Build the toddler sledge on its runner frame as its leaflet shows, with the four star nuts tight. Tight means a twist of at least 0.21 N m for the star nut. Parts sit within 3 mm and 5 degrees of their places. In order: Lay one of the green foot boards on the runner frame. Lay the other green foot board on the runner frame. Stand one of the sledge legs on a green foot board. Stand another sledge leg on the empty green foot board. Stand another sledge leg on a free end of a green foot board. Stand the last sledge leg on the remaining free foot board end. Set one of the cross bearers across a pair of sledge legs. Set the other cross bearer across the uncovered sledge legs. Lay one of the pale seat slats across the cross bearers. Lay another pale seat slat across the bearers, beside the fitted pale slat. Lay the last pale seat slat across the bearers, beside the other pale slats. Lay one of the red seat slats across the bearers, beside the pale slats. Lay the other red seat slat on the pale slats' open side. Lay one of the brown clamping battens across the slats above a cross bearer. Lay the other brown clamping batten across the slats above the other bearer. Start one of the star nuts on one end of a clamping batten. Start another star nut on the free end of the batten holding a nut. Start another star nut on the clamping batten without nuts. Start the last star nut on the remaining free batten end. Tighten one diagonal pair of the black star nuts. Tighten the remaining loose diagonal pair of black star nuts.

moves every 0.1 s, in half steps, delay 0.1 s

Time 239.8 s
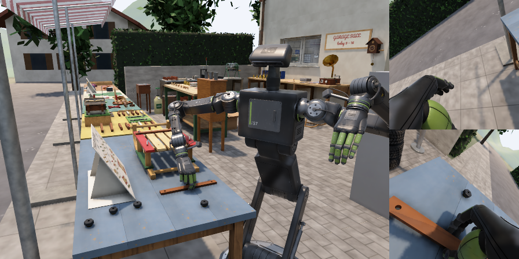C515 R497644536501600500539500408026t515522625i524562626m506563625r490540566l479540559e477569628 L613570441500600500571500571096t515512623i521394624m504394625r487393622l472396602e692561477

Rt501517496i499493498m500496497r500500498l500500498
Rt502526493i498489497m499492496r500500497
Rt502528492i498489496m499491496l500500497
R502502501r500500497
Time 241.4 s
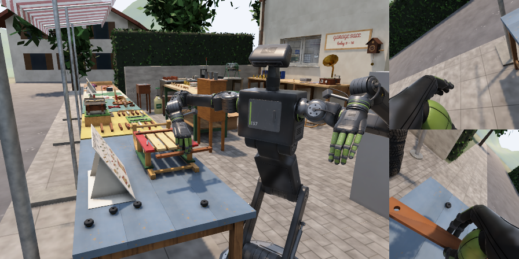C515 R491602549501600499539499408022t514524624i524561625m507562625r490542556l478542551e484556644 L613570441500600500571500571096t515512623i521394624m504394625r487393622l472396602e692561477

R459466588501502498500e551482567
R457478591e553488561
R456490593e553492554
R455496595500502500500e553492547
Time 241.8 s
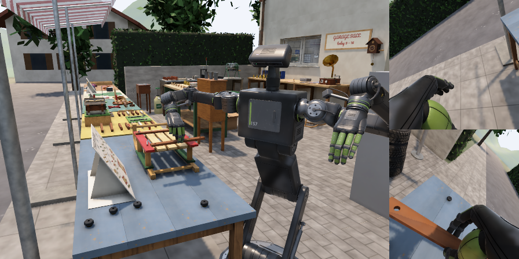C515 R482595568501600499538499407022t514524624i524561625m507562625r490542556l478542551e495551658 L613569441500600500571500571096t515512623i521394624m504394625r487393622l472396602e692561477

R457500594
R458500592
R461498585502500501500t504525493m499489495r500501499
R464500572
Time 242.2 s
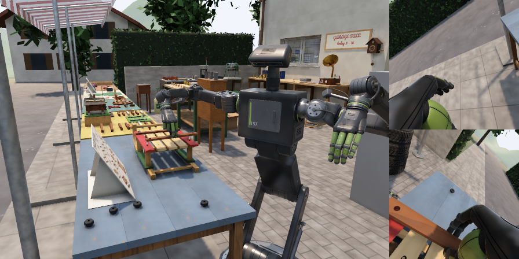C515 R473595589501600499537498407022t514524624i524561625m507562625r490542556l478542551e506550667 L613569441500600500571500571096t515512623i521394624m504394625r487393622l472396602e692560477

R477504550
R487508527
R495504511
R499500502503502499500
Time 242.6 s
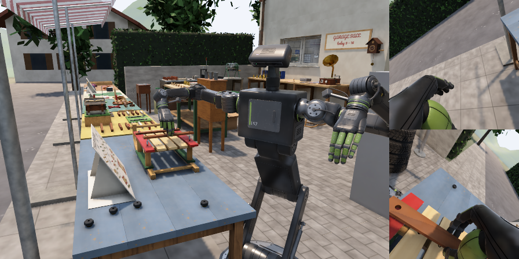C515 R468597598501600499537499407023t515524624i524561625m506562625r490543556l478542551e510549670 L613569441500600500571500571096t515512623i521394624m504394625r487393622l472396602e692560477

hold
hold
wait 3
R499500497
hold
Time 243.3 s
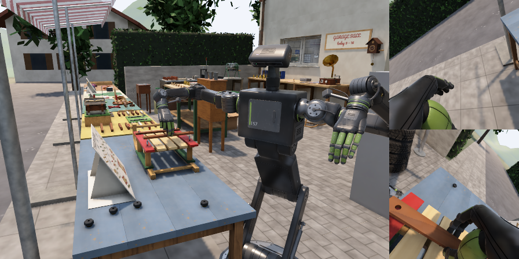C515 R468597598501600500536500407023t515524625i524561625m506562625r490543556l478542551e510549670 L613569441500600500571500571096t515512623i521394624m504394625r487393622l472396602e692560477

hold
hold
R501504498
R501512496498502499500
R501512496
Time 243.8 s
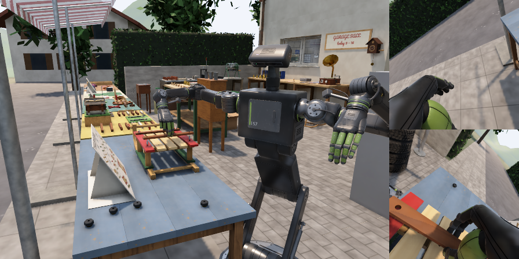C515 R468597598501600500536500407023t515524625i524561625m506562625r490543556l478542551e510549670 L613569441500600500571500571096t515512623i521394624m504394625r487393622l472396602e692560477

R501508498500502500500
R500506500
R500506500
R500504500
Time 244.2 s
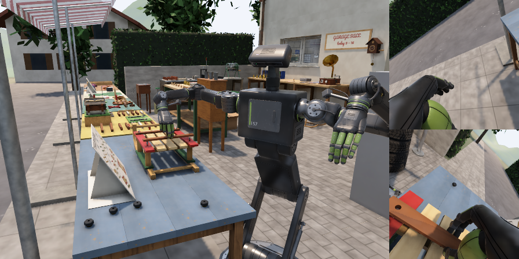C515 R468600597501600500535499406023t515524625i524561625m506562625r490543556l478542551e510549670 L613569441500600500571500571096t515512623i521394624m504394625r487393622l472396602e692560477

R502504501
hold
R501500498
hold
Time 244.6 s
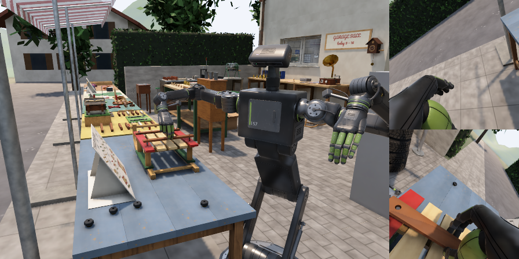C515 R468601597501600500535499406023t515524625i524561625m506562625r490543556l478542551e510549670 L613569441500600500571500571096t515512623i521394624m504394625r487393622l472396602e692560477

hold
R500512500
R502524501
R502528501
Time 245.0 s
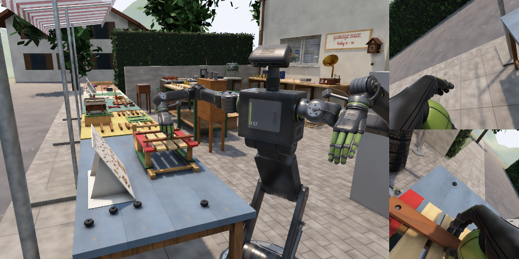C515 R468602597501600500535499406023t515524625i524561625m506562625r490543556l478542551e509549669 L613569441500600500571500571096t515512623i521394624m504394625r487393622l472396602e692560477

R500524500i497487495
R500512500
R500502500
hold
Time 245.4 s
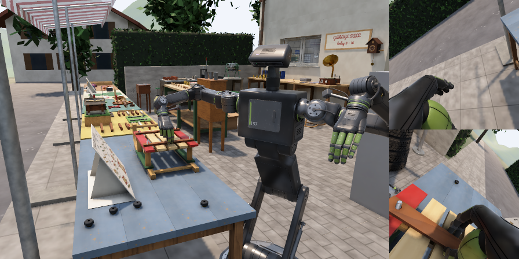C515 R468607597501600500535499406022t515524624i523561625m506562625r490543556l478542551e509549669 L613569441500600500571500571096t515512623i521394624m504394625r487393622l472396602e692560477

R500502500
Rt502519495i499490497m500492497
Rt501506499i500497499m500497499
Rt500499500i500501500m500501500
Rt500497500i499503500m500503500
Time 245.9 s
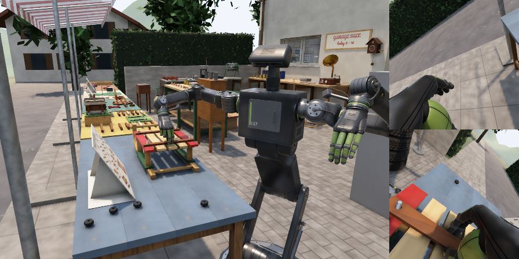C515 R468607597501600500535499406024t515524625i524562626m506562625r490543556l478542551e509549669 L613569441500600500571500571096t515512623i521394624m504394625r487393622l472396602e692560477

Rt500495500i499505500m500505500
Rt500489500i500515500m500514500r500500503l501498502
Rt500489500i500512500m500512500r500499503l500499503
Rt500489500m500507500r500498507l501498506
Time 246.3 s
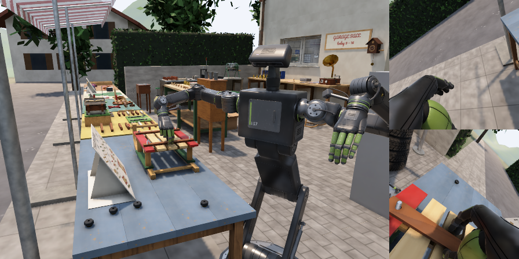C515 R468607597501600500535499406039t515519624i523573626m506572625r490542557l479541552e509549669 L613569441500600500571500571096t515512623i521394624m504394625r487393622l472396602e692561477

Ri500501500r500499504
Rl500500503
R499498502t500497500r500500502l500500502
R499486502t500502500r500499504l500500502
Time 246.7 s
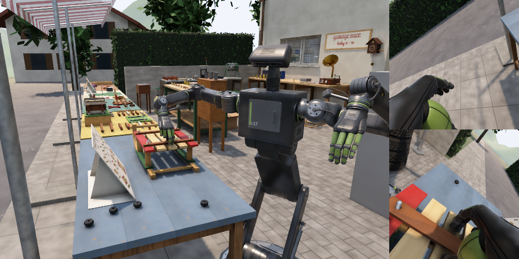C515 R468607597501600500535499406049t515512624i523576626m506576625r490541562l478540557e509549669 L613569441500600500571500571096t515512623i521394624m504394625r487393622l472396602e692560477

R500472500t500509499i500497499m500497499r500499503
R501464496t501518498i500493498m500493498r500500499l501500498
R497466486500504500500t500503500i500501500m500501500r500500501l500500501
R493478464500512500500
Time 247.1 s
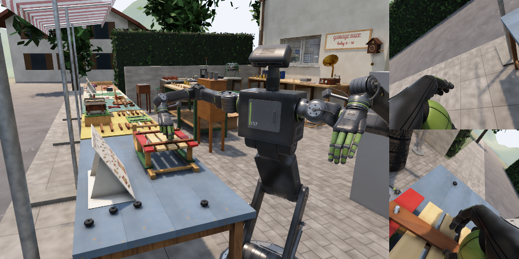C515 R468601597501600500535499406034t516523623i523572624m506572624r490540564l479539558e509549669 L613569441500600500571500571096t515512623i521394624m504394625r487393622l472396602e692560477

R486492441500520500500
R482498419500526500500
R477498404502532501500
R477498396502534501500
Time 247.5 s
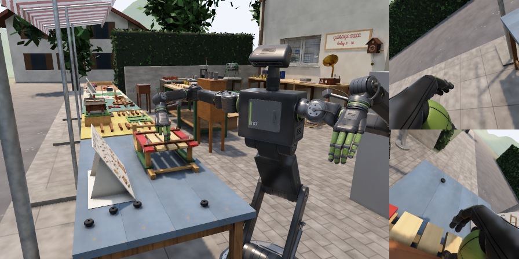C515 R465600583501600500519500402044t515518624i523576625m506576625r490540566l478539560e504549665 L613569441500600500571500571096t515512623i521394624m504394625r487393622l472396602e692560477

R478496395499534502500
R477496396499534502500
R476498398499534502500
R476498398500534500500
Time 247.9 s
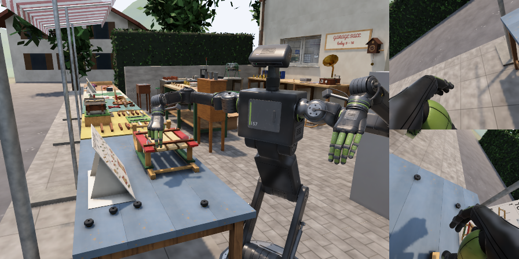C515 R460600560501600501494501400044t515518624i523576625m506576625r490540566l478539560e491552654 L613569441500600500571500571096t515512623i521394624m504394625r487393622l472396602e692560477

R476498398500536500500e446520422
R476496398499536502500e451510415
R477496396501534503500e458512408
R478498399501534503500e462514401
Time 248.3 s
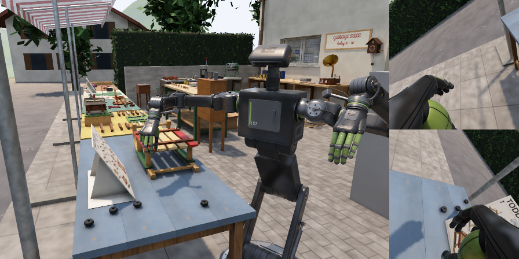C515 R454600538501600500469501405044t515518624i523576625m506576625r490540566l478539560e480556637 L613570441500600500571500571096t515512623i521394624m504394625r487393622l472396602e692561477

R478500399501534503500e469508398
R477504401499534502500e477506394
R475512403500534500500
R477530408502534501500
